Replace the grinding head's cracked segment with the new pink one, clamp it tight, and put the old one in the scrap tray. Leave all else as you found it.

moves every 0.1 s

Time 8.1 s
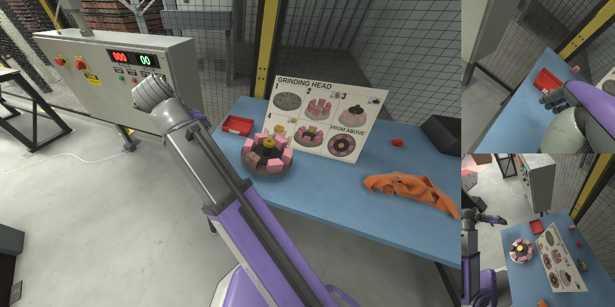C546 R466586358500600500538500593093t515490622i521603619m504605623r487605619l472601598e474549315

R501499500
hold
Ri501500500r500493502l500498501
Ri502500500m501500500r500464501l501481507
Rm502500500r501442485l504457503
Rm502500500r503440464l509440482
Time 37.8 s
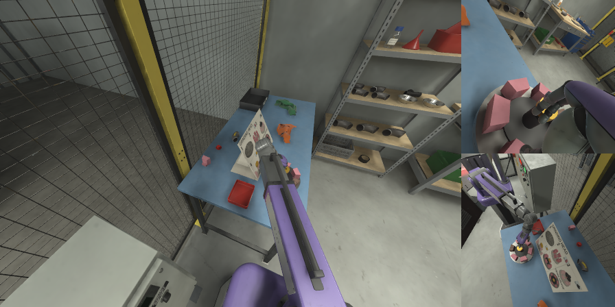C546 R567674390501600500599499512041t515517622i524576623m507571621r491531578l481532570e542623357

R508500472m499508501
R516500474i500506500m499507501
R525499480i500508500m500502500
R527499499i501508500m500499500
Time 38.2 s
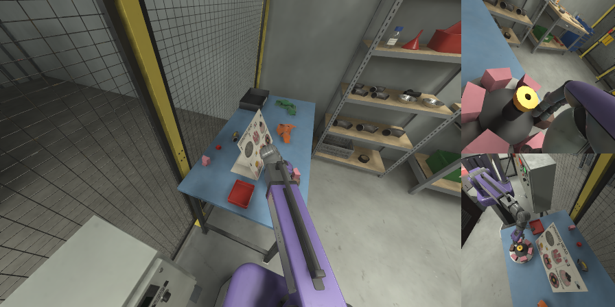C546 R573674380500600500599500512046t515517622i523577623m506580623r491531578l481532570e546623348

R523499517i500502500
R511500525i500499500
R502500523
R502500514i501496500
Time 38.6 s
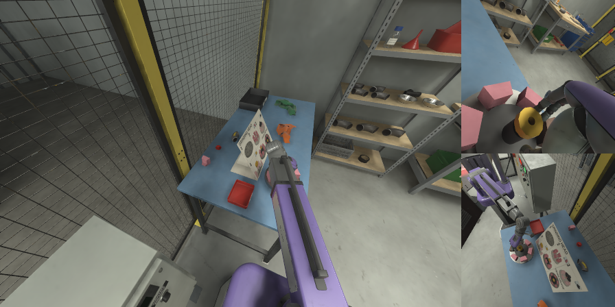C546 R578674389500600500599500511048t515517622i523582623m506578623r491531578l481532570e551623357

R507501505i501494500
hold
R503500499i500500501
hold
Ri499501500
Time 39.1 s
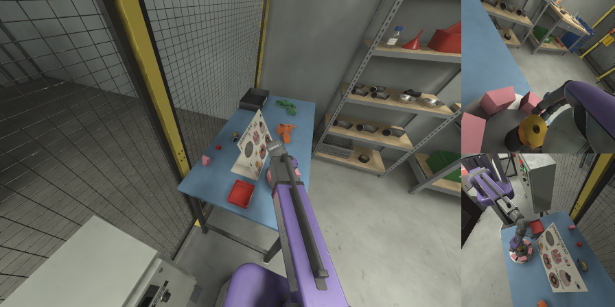C546 R580675390500600500599500512045t515517622i524577623m506578623r491531578l481532570e552623358

Ri500495499m500499500
R501499499500499500500t500504500i500492499m500495500
R501499499500497500500t500507500i500494500m500492500
Ri500499500m500490500
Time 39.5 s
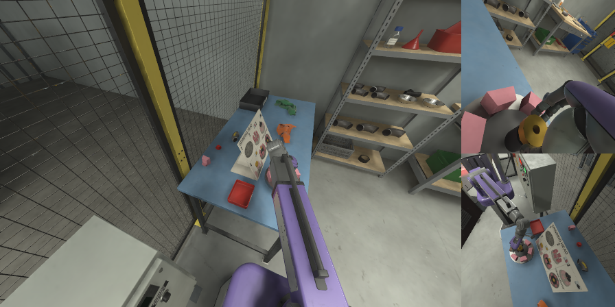C546 R580675390500600500599500514039t515519622i524573623m506573623r491531578l481532570e553623358

Rt500507499i499498500m500499500r500500498l501500499
Rt501516496i499493499m500496498r500499496l502499497
R500499499500498500500t501517496i499492499r500499496l502499496
R501499498500486500500t501518495i499490498m500491497r500499496l502499496
R501499499500472500500r500499496l502500496
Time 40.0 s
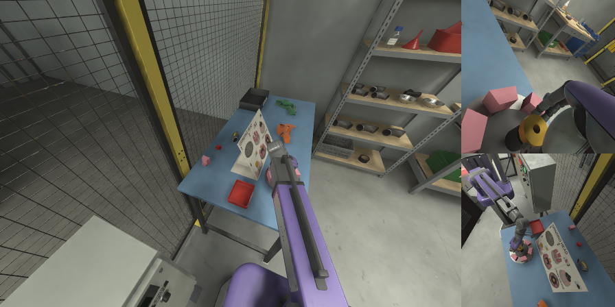C546 R580675390500600500597500522037t515520622i524572623m506573623r492530575l483531566e553623355

R501499499500458501500t501520494i499488498m500490497r500499496l501500496
R501499499500448501500t501523494i499488498m500490497r500499496l501499496
R501499498501444501500t501525493i499486498m500489497r500499496l501499496
R501499498501444501500r500499496
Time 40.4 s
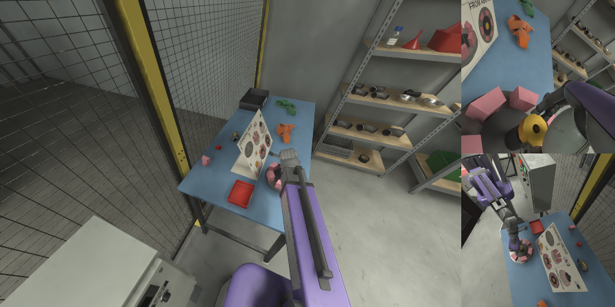C546 R580675390500600498567501574037t516521622i524572623m506572622r492529571l484530562e564623341

R501499498501446500500r500499496l500500498
R501499499501446501500i498485497r500499496
R501499499501445501500
R501499499501444501500m499488496r500500497l500501499
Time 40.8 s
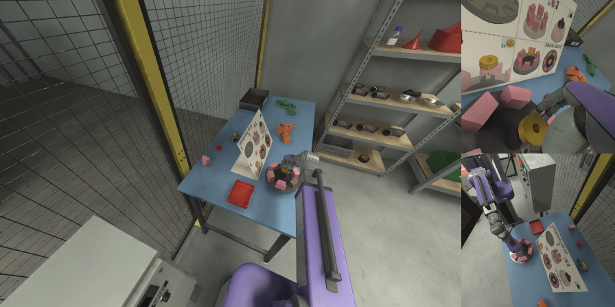C546 R580674390501600499482501598036t516521622i524572623m506572623r492528567l483530558e581623340

R501499499500444501500
R501499499500446502500
R501497499500464502500
R501496499m500488496r500501498l501500500
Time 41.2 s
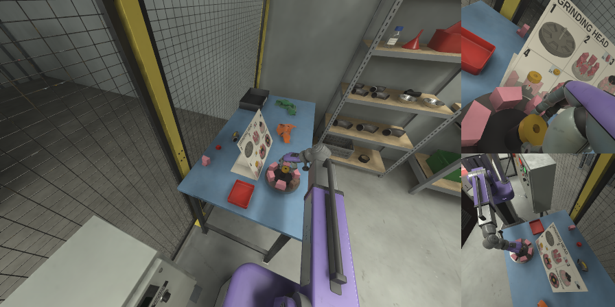C546 R580674390501600501422500563036t515521622i524572623m506572623r492528566l483531557e594623352

R501496499
hold
hold
R501489499
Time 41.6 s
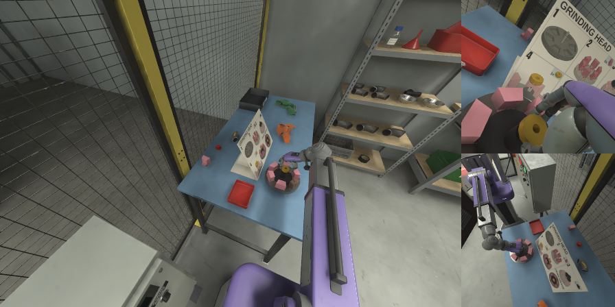C546 R580674390500600500421500562036t515521622i524572623m506572623r492529565l483531557e595623353

R502482500500501500500
R509483504500504500500
R518489510500508500500t501517495i498490498m500492497r499500498
R528497518500513500500t502518495i498489498m500491497
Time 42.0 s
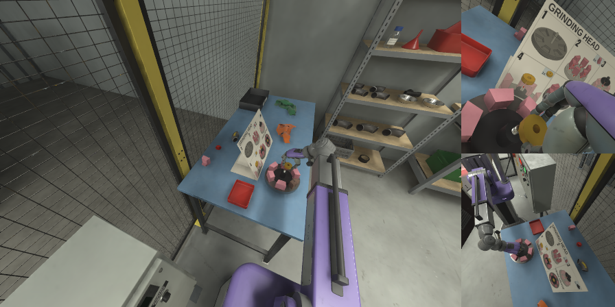C546 R584668393500600500425500566037t515521622i524572623m506572623r492529565l483531557e598618354

R535504523500518500500t502521494i498488498m500490497
R538511524500523500500t502524493i499487498m500489497
R538516524501526500500t502525492i499486497
R537521524501527499500
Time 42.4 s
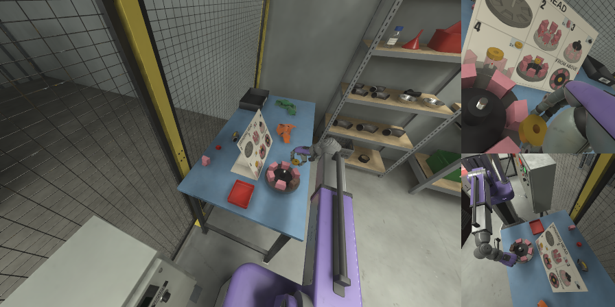C546 R597672402499600499446500584037t515521622i524572623m506572623r492528564l483531556e606622359

R535524522501528499500i498486497
R532530520501527499500
R529533518501526499500
R523537514500523499500
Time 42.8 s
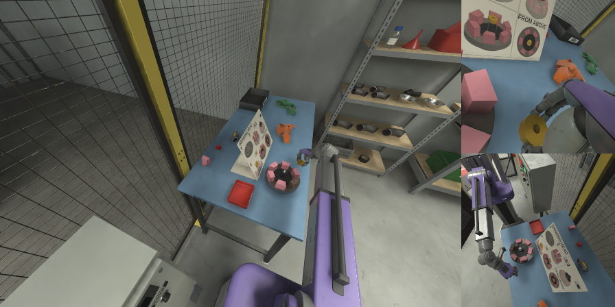C546 R613686413499600500487500599036t514521622i524572623m506573623r492528564l483531556e610633363

R516537509500520499500t504524492m500488496
R508532505501514499500
R503525501501509499500
R501517499
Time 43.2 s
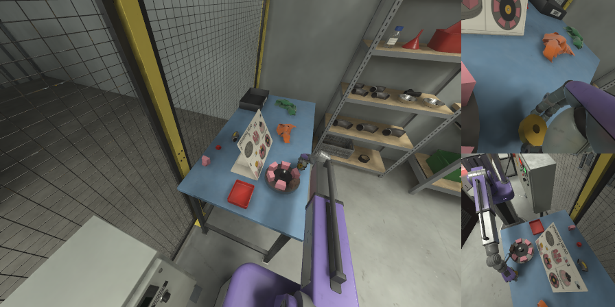C546 R618700416499600500509500600036t515521622i524572623m507572623r492528564l483531556e609645365

R500510499
R500505499
hold
hold
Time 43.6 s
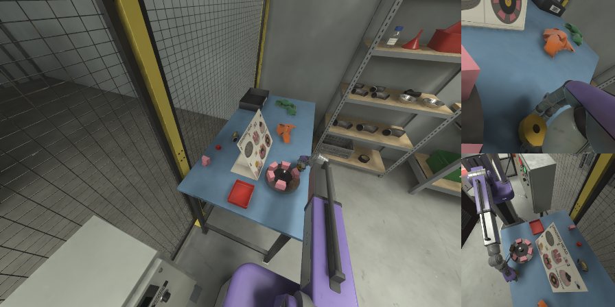C546 R618703416500600500510500599038t515520622i524572623m507573623r492528564l483531556e609648366

R500499499t501513497i499493499m500494499r500500499
Rt500499500i500499500m500499500r500500499l500500499
R500498499i500501500m500501500r499500500l499500500
Rr499500500l500500501
Rt500500499i500501500m500501500r500500501l501500501
R500497499t500499500i500501500m500501500r501500500l501500500
R500489499t500496500i500505500m500505500l501500501
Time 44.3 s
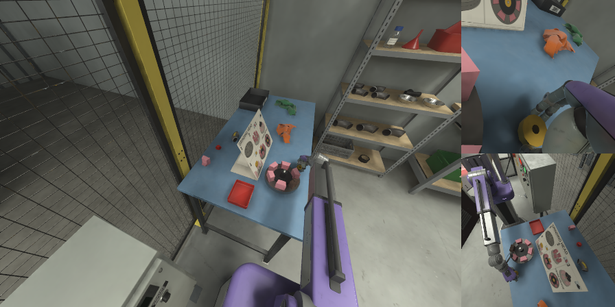C546 R618702416500600500510500599042t515517622i524574623m507574623r492528565l483531556e609647365

R500478499500502500500t500495500i500506500m500506500r500500503l500500502
R498467497500509500500t500497500i499505500r499502507l500501509
R495459495500518500500t500499500r499502509l500500506
R488455491500526500500t500501500r500501506l500501509
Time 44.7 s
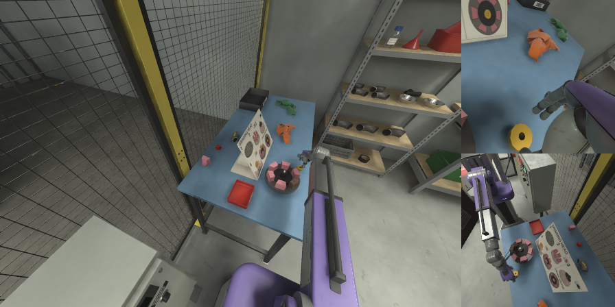C546 R616687415499600500529500596051t515514622i524580623m507580623r492530573l483531563e604636364

R481456487500532500500r500501504l499501505
R474462482500535499500r500501503l500501503
R469469479500536499500r500501502l500501502
R465477476500537499500r500501502l500501502
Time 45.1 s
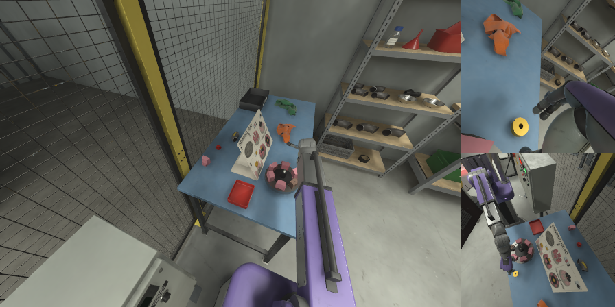C546 R605673407500600501572500569050t515515622i523580623m507580623r492531577l482532568e584623361

R463484474499536500500l500501502
R460491472499536500500l500500503
R460496472499534500500l500500502
R463501474499529500500
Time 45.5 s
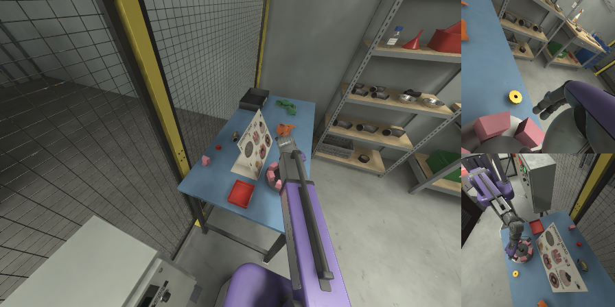C546 R588669396500600501597500524050t515515622i523580623m507580623r492532578l482532570e562619359

R469506479499521500500
R479512485499514500500
R489517491498508500500
R496524496
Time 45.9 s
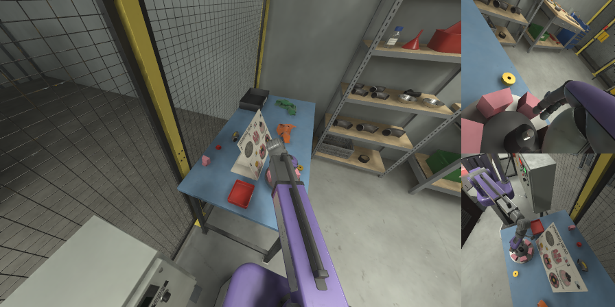C546 R580675390501600500600499506050t515515622i523580623m507580623r492532578l482532570e552623359

R499528498
R500525499500500501500
R501519499
R501510499
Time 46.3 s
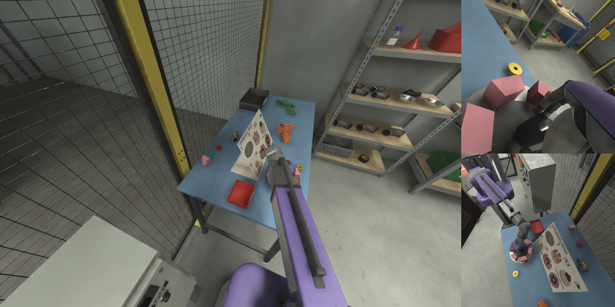C546 R580685390500600500600500506050t515515622i523580623m507580623r492532578l482532570e552632360

hold
hold
hold
R501498499t500502500i500497500m500496500
Rt500505500i500493500m500493500
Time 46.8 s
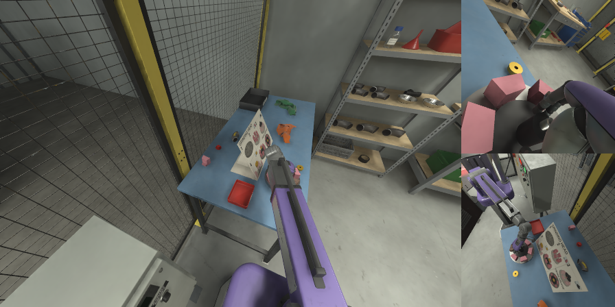C546 R580686390500600500600500506048t515516622i523578623m507578623r492532578l482532570e552632360

Rt500509500i500490500m500490500
Rt500509500i500489500m500490500
R501500499t500507500i500489500m500489500
Rt500496500i500494500m500495500
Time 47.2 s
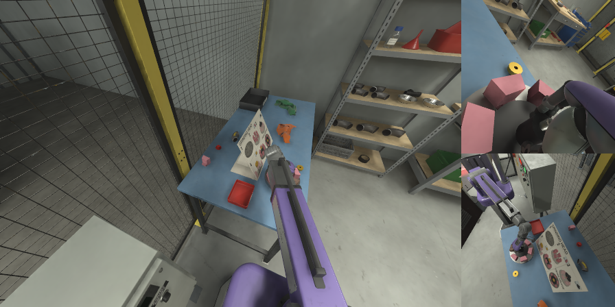C546 R580686390500600500600500506031t515522622i524568623m507568624r492532578l482532570e552632360

Rt500505498i500497499m499497498r500499499
Rt501519494i499492498m499492496r500499496l501500497
Rt503531489i498486496m499487494l501499496
Rt503531488i498484495m499485494r500499496l502499496
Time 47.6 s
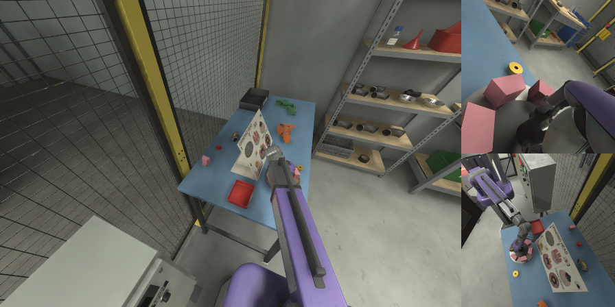C546 R580686390500600500600500506028t516524621i524567623m506567623r492531575l482531567e552633360

Rt503532488i497482495m499483493r500499496l502499496
Rt503531488r500499496l502500496
Rr500499496l501499496
Rr500499496l501499496
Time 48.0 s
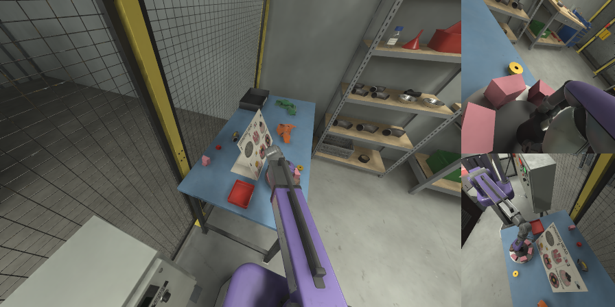C546 R580686390500600500600500506028t515524621i523567623m505567622r492529571l484530562e552633360

Rr500499496l500500497
R500498498r500499496l500500498
R500495498r500499496l500500498
R501491498r500500496l500501498
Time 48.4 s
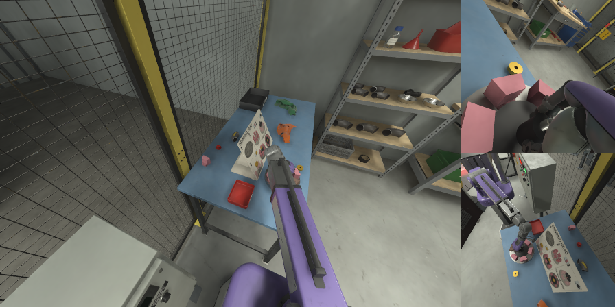C546 R580685390500600500600500506028t516524621i523567623m505567623r492528567l483530558e552632360

R501485499
R501478498
R500472498t502531487r500500497
R500469499
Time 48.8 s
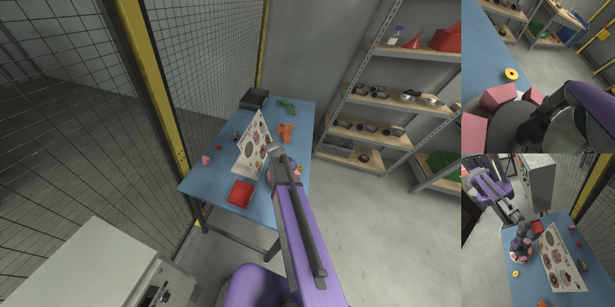C546 R580677390500600500600500506028t516524621i523567623m505567622r492529565l483531557e552626359

R501470499
R501472499
R501475498
R500478499
